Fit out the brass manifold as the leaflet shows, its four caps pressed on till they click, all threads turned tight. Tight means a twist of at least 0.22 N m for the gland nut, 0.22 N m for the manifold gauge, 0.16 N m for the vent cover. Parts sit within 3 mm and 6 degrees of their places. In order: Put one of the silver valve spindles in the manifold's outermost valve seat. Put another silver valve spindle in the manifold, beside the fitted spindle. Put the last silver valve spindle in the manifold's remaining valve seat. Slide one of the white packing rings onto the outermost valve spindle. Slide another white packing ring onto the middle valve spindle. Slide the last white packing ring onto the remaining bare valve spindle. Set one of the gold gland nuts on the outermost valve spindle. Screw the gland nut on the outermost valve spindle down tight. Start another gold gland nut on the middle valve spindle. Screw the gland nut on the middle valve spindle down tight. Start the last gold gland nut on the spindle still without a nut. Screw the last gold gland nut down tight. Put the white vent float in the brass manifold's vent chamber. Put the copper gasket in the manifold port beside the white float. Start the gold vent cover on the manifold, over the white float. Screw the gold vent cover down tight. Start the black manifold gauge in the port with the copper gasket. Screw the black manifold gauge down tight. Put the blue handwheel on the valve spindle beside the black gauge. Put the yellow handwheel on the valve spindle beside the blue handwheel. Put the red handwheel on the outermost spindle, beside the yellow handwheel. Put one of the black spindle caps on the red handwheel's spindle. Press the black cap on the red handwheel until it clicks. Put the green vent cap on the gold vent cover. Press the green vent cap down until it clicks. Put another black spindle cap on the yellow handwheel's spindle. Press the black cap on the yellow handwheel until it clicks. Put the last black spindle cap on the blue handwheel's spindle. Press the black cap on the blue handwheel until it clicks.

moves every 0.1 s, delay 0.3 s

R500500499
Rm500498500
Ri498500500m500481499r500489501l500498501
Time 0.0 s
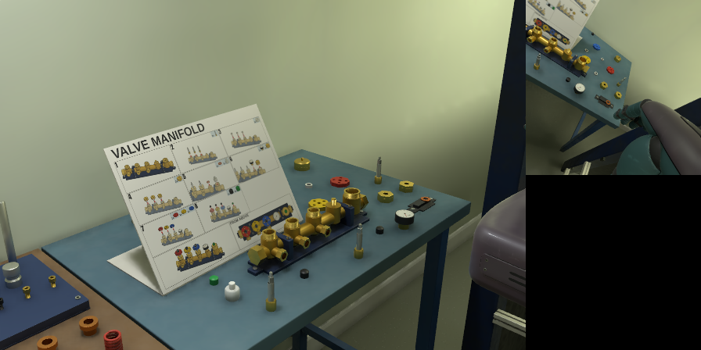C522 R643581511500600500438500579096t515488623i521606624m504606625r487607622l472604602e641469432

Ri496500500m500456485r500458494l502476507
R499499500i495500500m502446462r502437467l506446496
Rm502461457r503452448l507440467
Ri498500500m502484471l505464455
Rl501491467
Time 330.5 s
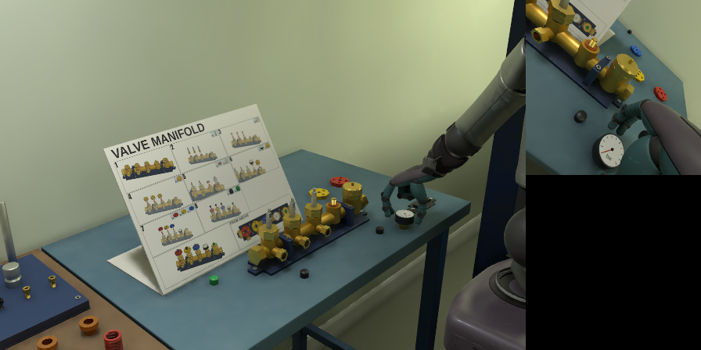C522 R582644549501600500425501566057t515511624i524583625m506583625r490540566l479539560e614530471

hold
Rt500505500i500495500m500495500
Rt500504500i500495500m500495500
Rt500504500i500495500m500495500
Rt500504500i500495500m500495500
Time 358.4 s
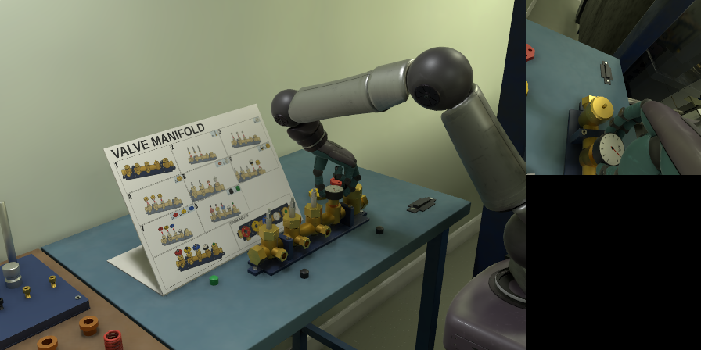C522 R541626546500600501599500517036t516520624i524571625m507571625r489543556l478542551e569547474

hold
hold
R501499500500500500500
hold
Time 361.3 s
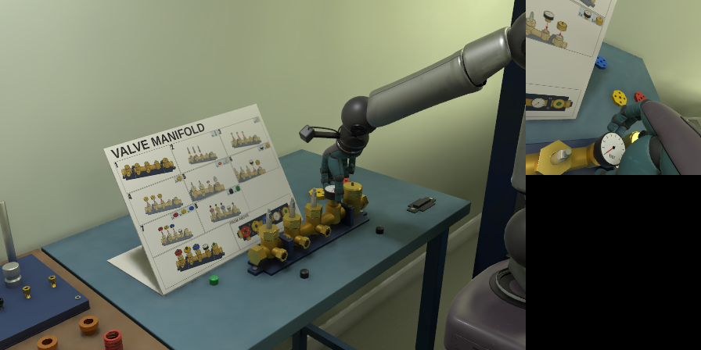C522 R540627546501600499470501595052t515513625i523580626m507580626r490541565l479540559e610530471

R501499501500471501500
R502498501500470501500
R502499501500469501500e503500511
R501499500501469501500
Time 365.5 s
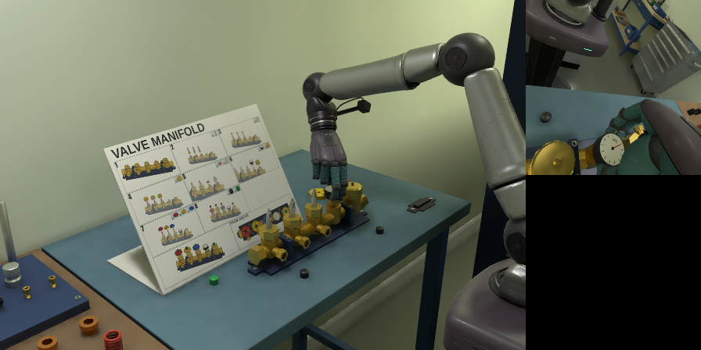C522 R541627546500600500500500400035t514520624i524571626m507571625r490541559l479540554e599546517

R501499500500561501500
R501500500500561501500
R501499500500561501500r500501499l500500499
R501499500501561501500
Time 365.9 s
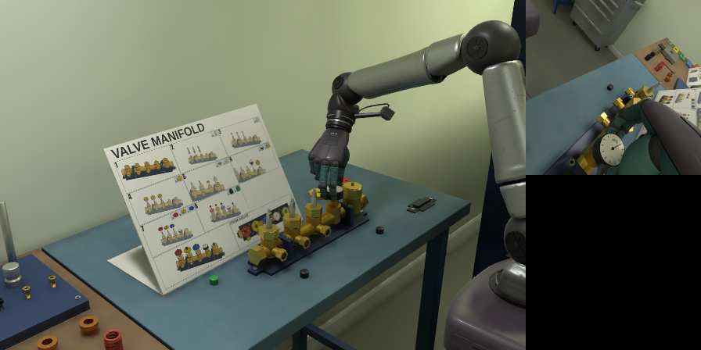C522 R540627546501600500437501422035t514520624i524571625m507571626r490542557l478541552e607538506

R501500500501561500500
R501500500501559500500
R501499500501551500500
R502500500501543501500
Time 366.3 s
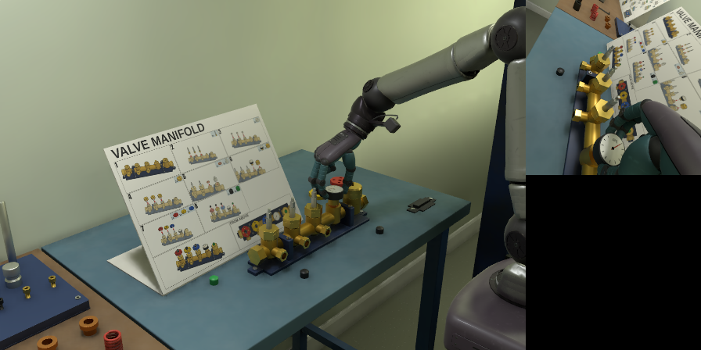C522 R540627546501600500401500485035t514520624i524571625m507571626r490543556l478542551e613532489

R502500500501537501500
R502500500501534500500e501499481
R501500500500532500500
R501500499500531500500
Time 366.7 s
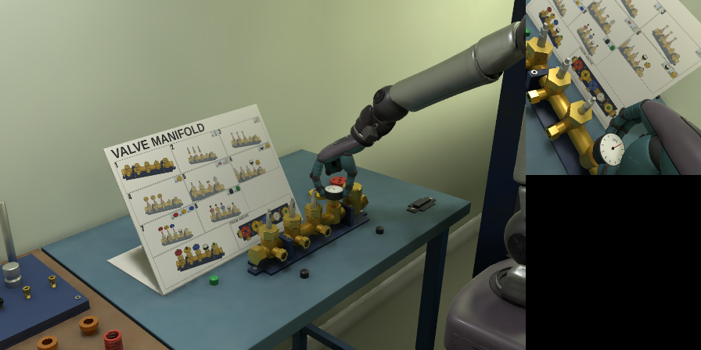C522 R540627546500600500410500544035t514520624i524571625m507571626r490543556l478542551e616530478

R501500500500531500500e495500490
R501500500501531500500t505532489m499482493
R501500500501533499500
R502499500501533499500
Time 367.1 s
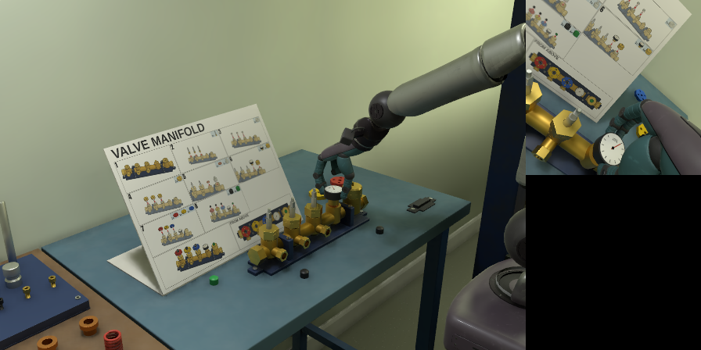C522 R540627546500600499433500574035t514521624i524571625m507571626r490543556l478542551e615530474

R502499500501530500500
R501499500501526500500
R501499500500524500500
R501499500500523500500
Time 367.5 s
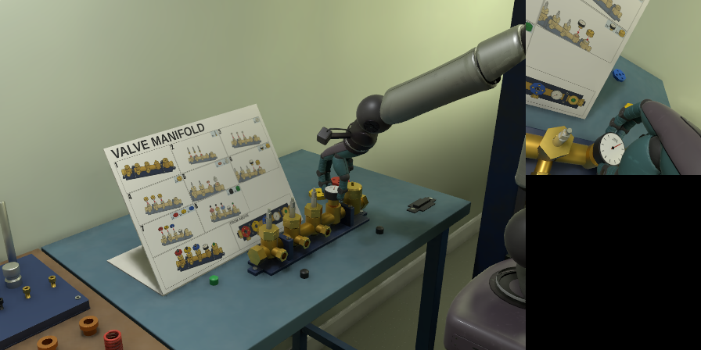C522 R540627546500600499461500592035t515521624i524571625m506571626r490543556l478542551e613530473

R501499500500523500500
R501499500500523500500
R501499500500523499500
R502499500500523500500e477505497
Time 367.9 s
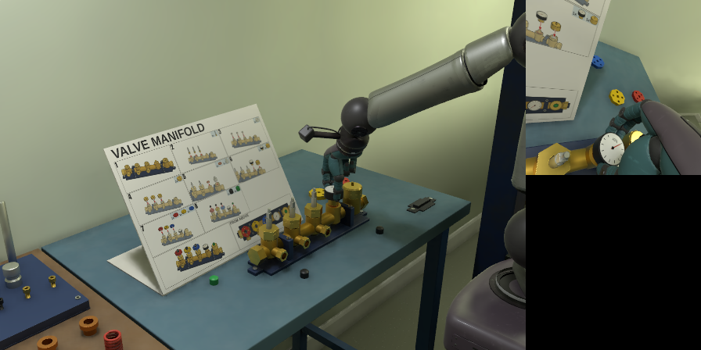C522 R541627546500600500494500600035t515520624i524571625m506571625r490543556l478542551e607531473

R502499500500523500500
R502499499500523500500
R502499499500523500500
R502499499500523500500
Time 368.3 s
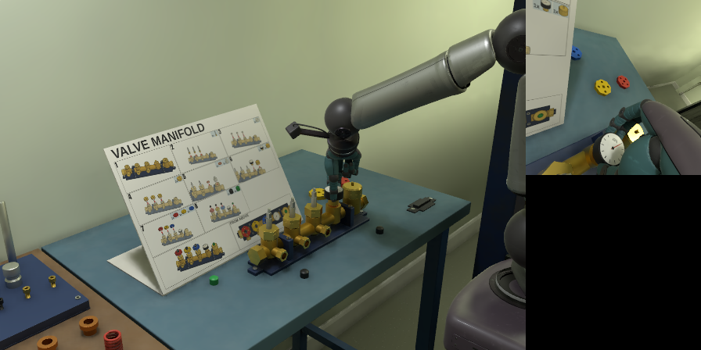C522 R541627546500600500522500598035t515520624i524571625m506571625r490543556l478542551e599533472

R502499499500523500500
R502499500500523500500
R502499500500523500500
R502499499499524500500t508532490
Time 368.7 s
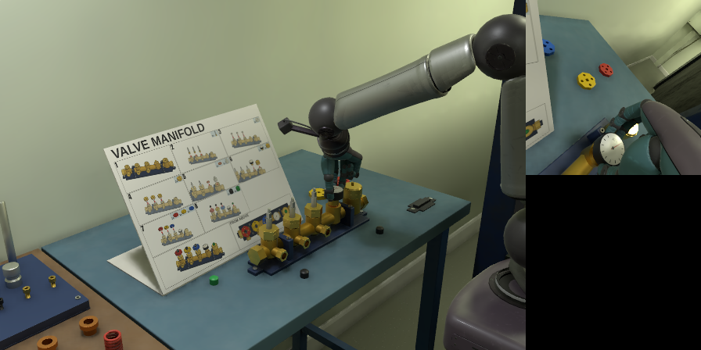C522 R540627546500600500548500588035t514521624i524571625m507571626r490543556l478542551e592535472

R503499499499524500500
R503499499499521500500
R503499499500516500500t512532490
R503499499500512500500
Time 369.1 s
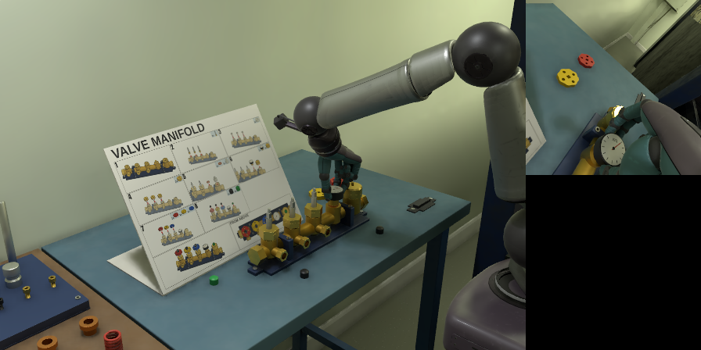C522 R540627546500600501570500572035t511521624i524570625m507572626r490543556l478542551e584538473

R502499500500498500500
Rt515533490i497484495
hold
hold
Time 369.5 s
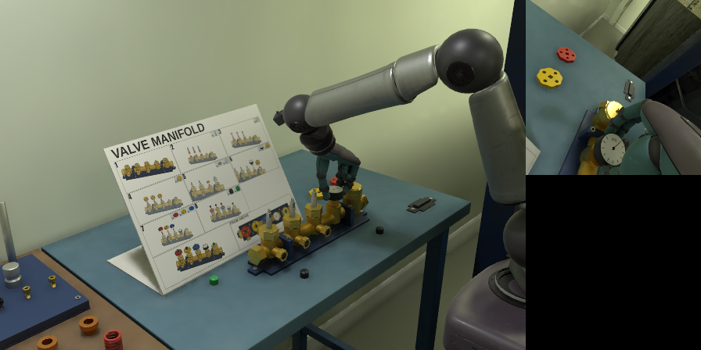C522 R540627546500600501581500559035t509521624i525570625m507572626r490543556l478542551e581539473

R501499500
Rt510524494i497488497m499487496
Rt503507499i499497499m500496499
R501498500t500499500i500501500m500501500
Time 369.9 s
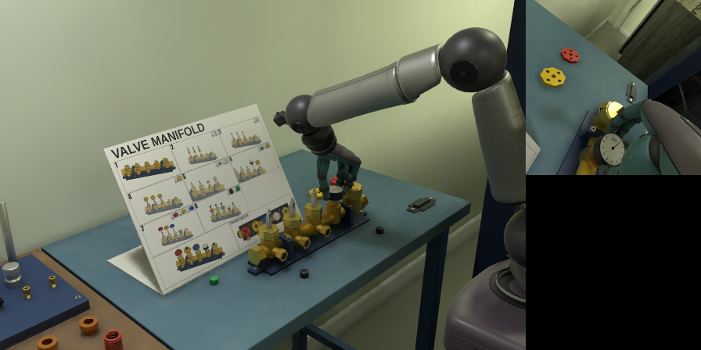C522 R541627546500600501577500564035t511520624i525570625m507571626r490543556l478542551e582539473

R501496500t500497500i500503500m500503500
R501493500t501495500i500505500m500505500r500500501
R502486500t503486500i500516500m500514499r500497503l500499501
R502480501t503489500i499512500m500511499r500498506l501498505
R501478506500499501500t502494500r500499504l501499504
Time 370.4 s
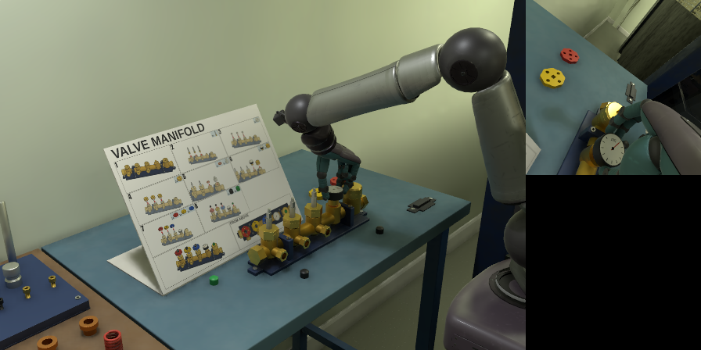C522 R540626546500600501578500563042t511517624i525574625m507575626r490543556l478542551e583539473

R499482514500496503500t501500500m499501500r500500506l501499506
R497490525500493504500t501501500r500501504
R495497536500491506500l500499504
R493505548499488507500r500500502l500500502
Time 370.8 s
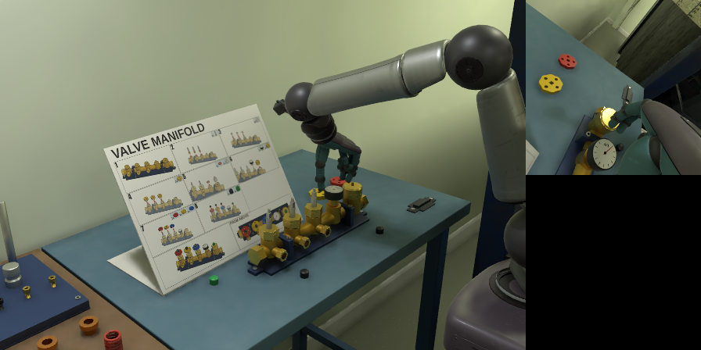C522 R540619548499600501577501564064t514507624i524586625m507586625r490540562l479540556e585538473

R492511556499486509500
R492516562499484509500
R492518565499483510500
R491520566498483509500
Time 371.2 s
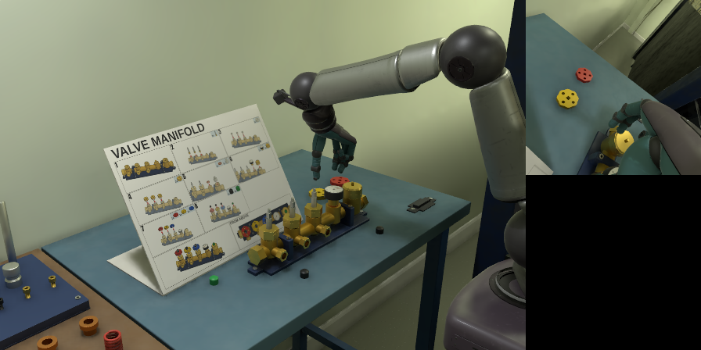C522 R538619560492600499569506572063t515508624i524586625m506586625r490541566l478539559e584539477

R489521566498483508500
R484522564498482505500
R479523560498480502500
R471523551500477497500
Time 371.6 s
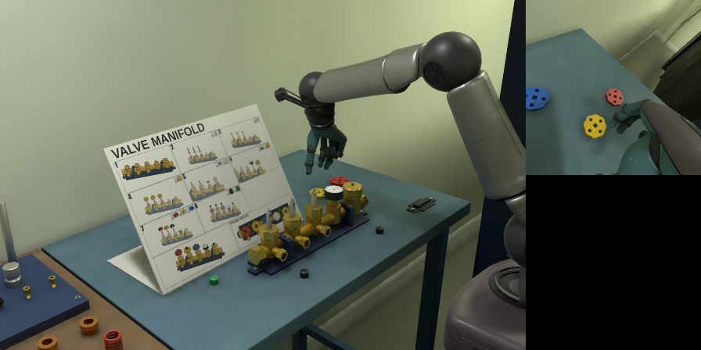C522 R533627585482598493550515585063t515508624i524586625m506586625r490540566l479539560e578545494

R465522540502474494500
R460518528506471493500
R460515518508469494500
R464511510510470495500
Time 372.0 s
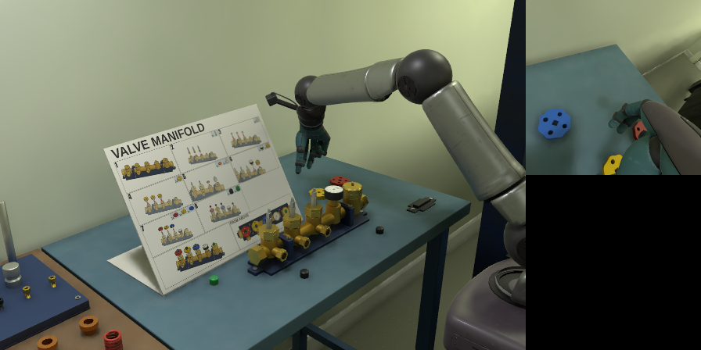C522 R524635604487598487526516595063t515508624i524586625m506586625r490540566l479539560e573557511

R470509506510473496500
R476506503508478497500
R483504502506483499500
R490502500
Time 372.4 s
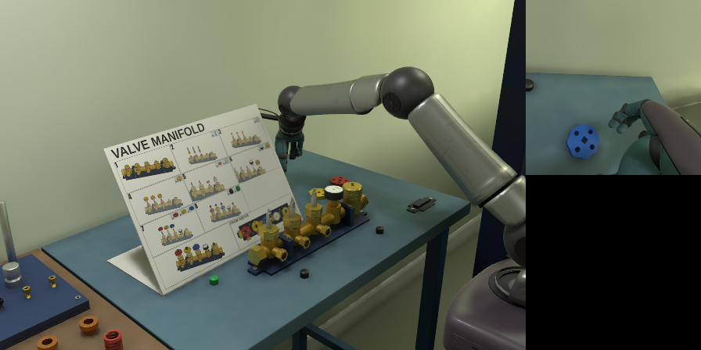C522 R512640610498600494492505600063t515508624i524586625m506586625r490540566l479539560e569563516

R497501500502496500500
hold
hold
hold
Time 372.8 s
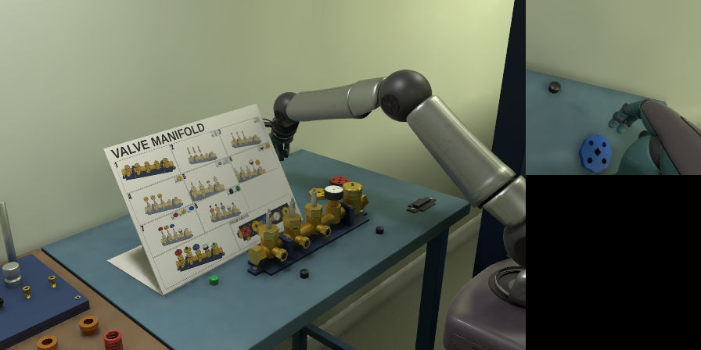C522 R507641610500600499478500597063t515508624i524586625m506586625r490540566l479539560e569564517

R500507499
R498515499
R498521499500499500500
R499519500
R501511500
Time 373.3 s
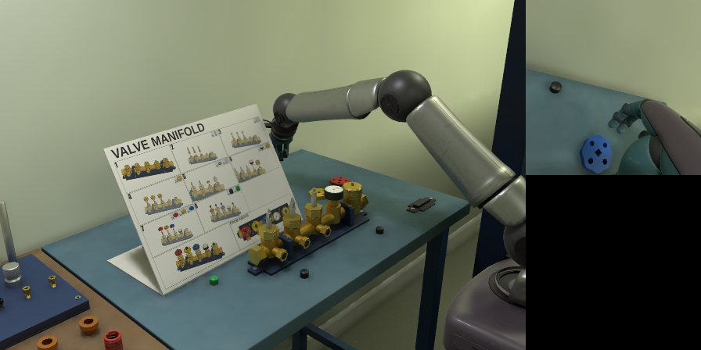C522 R507641610500600500477500597063t515508624i524586625m506586625r490540566l479539560e569565517

hold
hold
hold
Rt500506500i500494500m500495500
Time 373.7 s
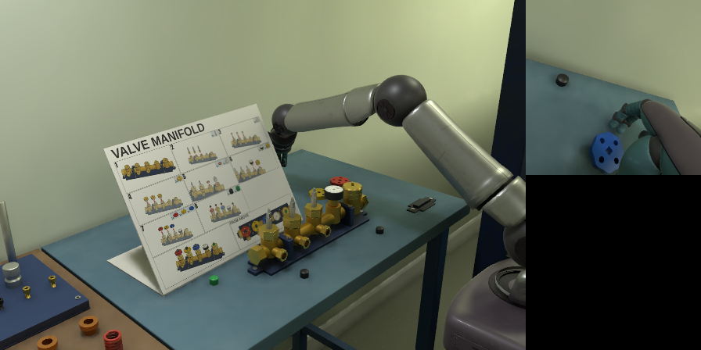C522 R506648610500600500477500597063t515508624i524586625m506586625r490540566l479539560e567567518

hold
Rt500505500i500495500m500495500
Rt500505500i500495500m500495500
Ri500495500m500495500
Rt500499500i500495500m500495500
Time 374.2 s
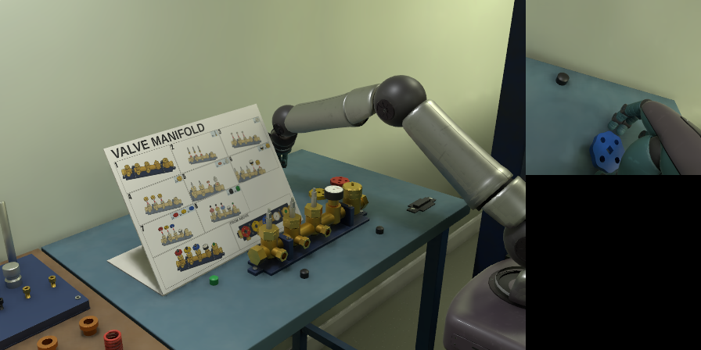C522 R506648610500600500477500597055t515512624i524581625m506582625r490540566l479539560e567567518

Rt500503500i500499500m500499500
Rt501510499i499498500m500498499r500500498l500500498
Rt501516498i499496499m500496498r500500497l501500497
Rt501515498i499494499m500494498
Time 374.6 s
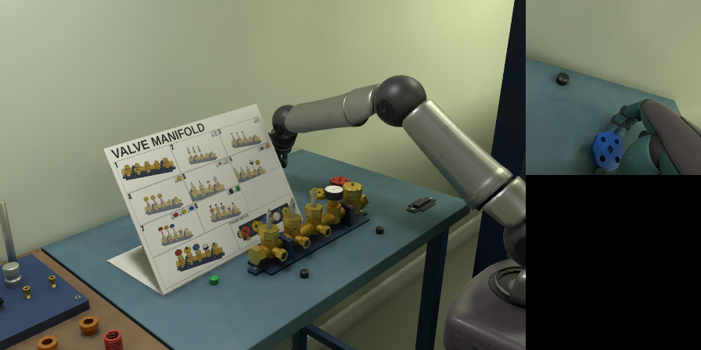C522 R506648610500600500477500597049t515513624i524577625m506577625r490540566l479539560e567567518

R501496499t501515498i499492499m500492499r500500497l501501497
R501488499r500500497
R503481501499500501500l500500498
R506477503496500502500r499500497l500500498
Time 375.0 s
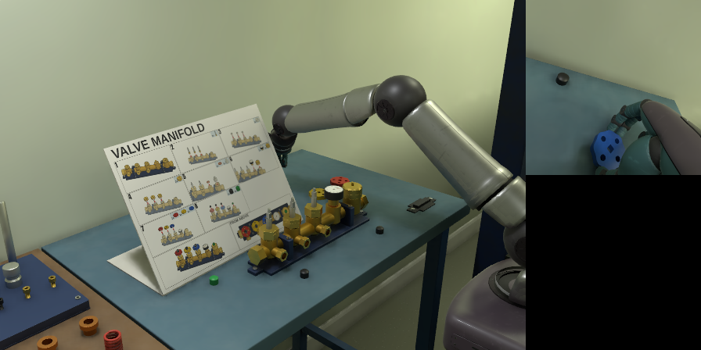C522 R506648610500600500477500597047t515516624i524578625m506578625r491540563l479539557e567567518

R511479505492500504500
R515482505488499505500r500501497l500501498
R520485503487497506500
R524486498487494507500
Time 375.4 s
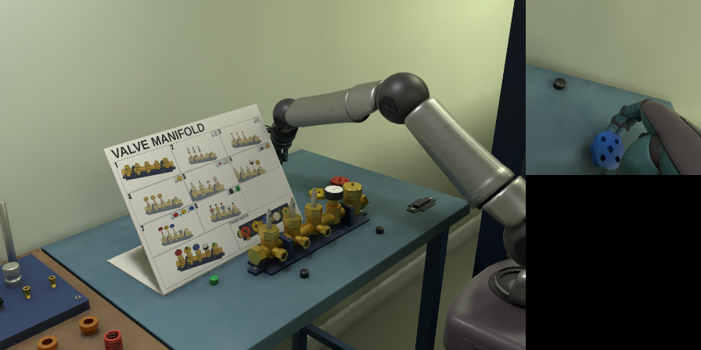C522 R507643611499600497477502597046t515516624i524577625m506577625r490540559l479540554e571565519

R525483487490490507500r500501499l500501499
R526480475494487505500
R525476461498485503500
R524474451501484501500m500493498r499501499l500500499
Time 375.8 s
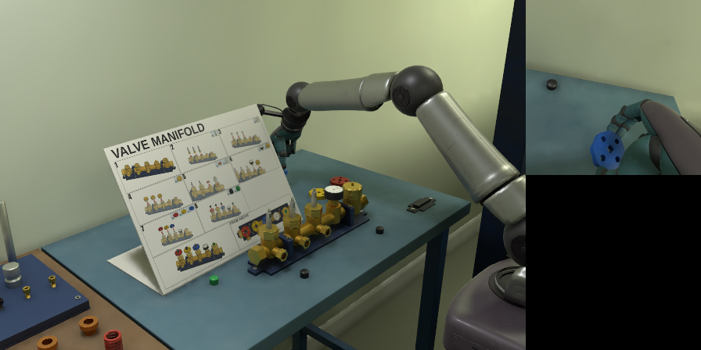C522 R512638611493598484473514595046t515516624i523577625m506577625r490541557l479541552e578563524

R522472444504483500500
R521472441505482499500
R519472439506482499500
R518472438507483499500
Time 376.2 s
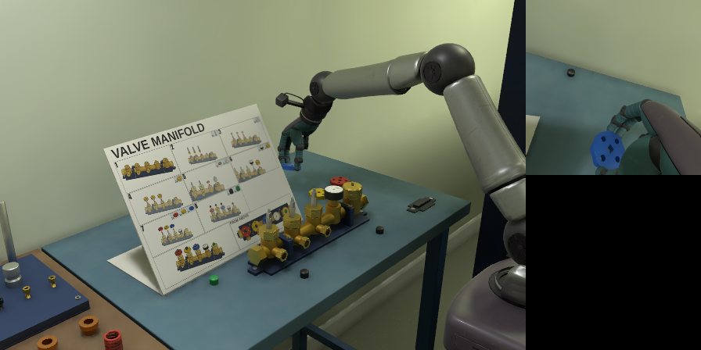C522 R521631600492597478457516589046t515516624i523577625m506577625r490542557l478542551e591551519

R514474436507482499500
R510475435507481499500
R504477435506480499500
R500479434506479499500
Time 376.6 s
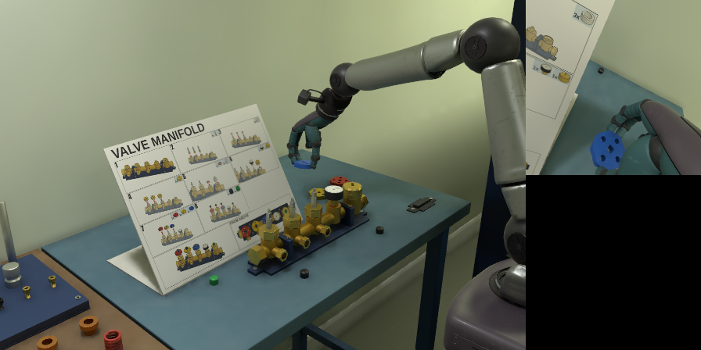C522 R528620576497599486437509577046t515516624i523577625m506577625r490543556l478542551e606536499

R497482436506479500500
R497486441505481501500
R497492450504483501500
R497499459502486501500
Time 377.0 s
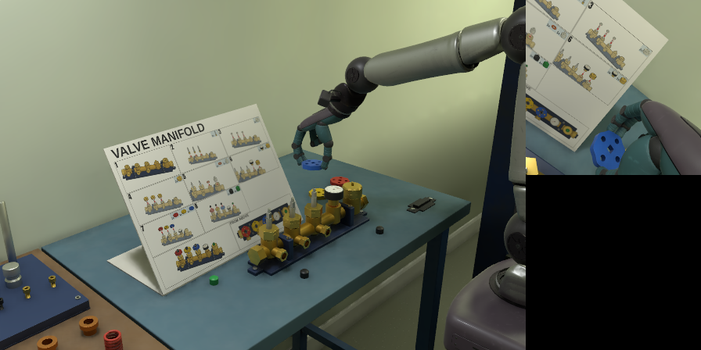C522 R530613557500600493422504563046t515516624i523577625m506577625r490543556l478542551e613532487

R498506471501490501500
R499513483
R500513492500498500500
R501509497500499500500
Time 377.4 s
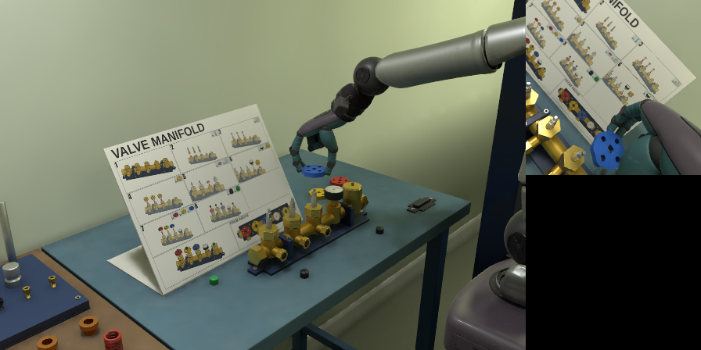C522 R528610537500600499410500544046t515516624i523577625m506577625r490543556l478542551e619530475

Rt500515498i500493499
hold
hold
hold
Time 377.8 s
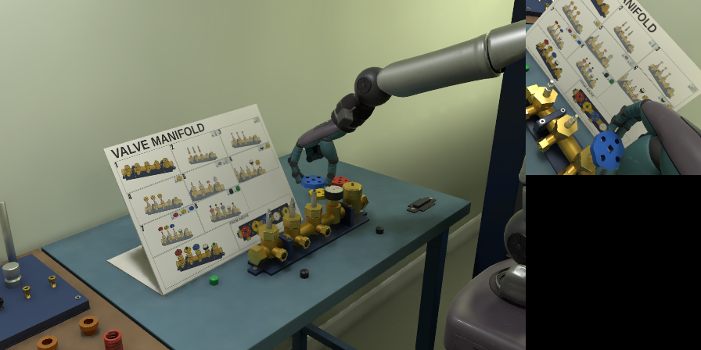C522 R528614534500600500409500540046t515516624i524577625m506577625r490543556l478542551e619530475

R501499501
R502500501
R502502501
R502504500
R501506500
